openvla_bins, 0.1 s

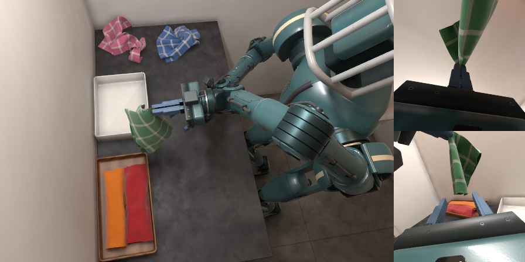R -56 -32 980, -71 54 -45, -69 -65 30, 60. L -107 -56 813, -99 16 0, 15 90 -40, 3. Camera 1063, 6 -42 -91

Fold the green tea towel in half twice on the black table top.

127 128 128 128 128 128 139 128 128 128 128 128 128 0
